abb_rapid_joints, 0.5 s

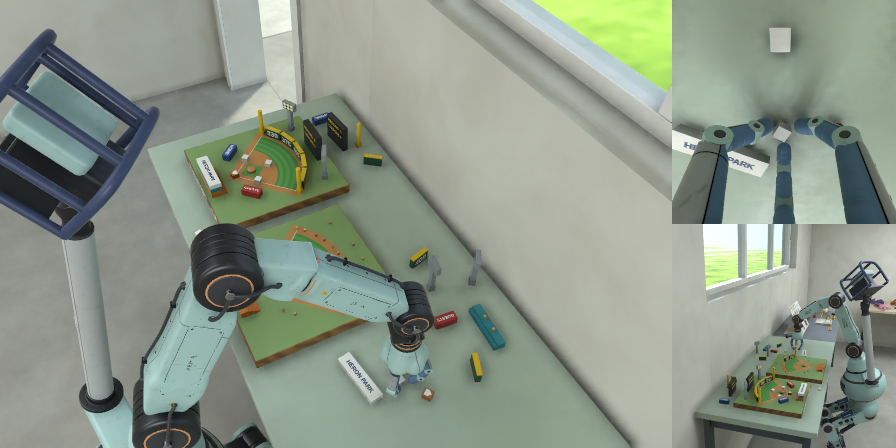R joints 25 8 109 6 51 67, 390 -177 17, 0 -1 -100, -9 -100 1, 28, tips 0 -23 146, 19 11 146, -19 11 146. Torso joints 109. Base. Camera -77 -582 1154, 41 54 -74, 79 -61 -1
MoveAbsJ [24.8,8.3,108.8,6.1,51.4,67.4], vmax, fine, tool0;
g_MoveTo 28.5;
Set_thumb [0.0,-22.8,146.0];
Set_index [19.2,11.0,145.8];
Set_middle [-18.9,11.0,145.9];
Set_torso [108.8];
Set_base [0.0,0.0,0.0];

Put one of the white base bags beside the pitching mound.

MoveAbsJ [24.9,8.4,109.0,6.1,51.1,67.3], vmax, fine, tool0;
g_MoveTo 19.3;
Set_thumb [0.0,-18.0,146.2];
Set_index [15.1,8.5,146.9];
Set_middle [-15.0,8.5,147.0];
Set_base [0.0,0.1,0.0];
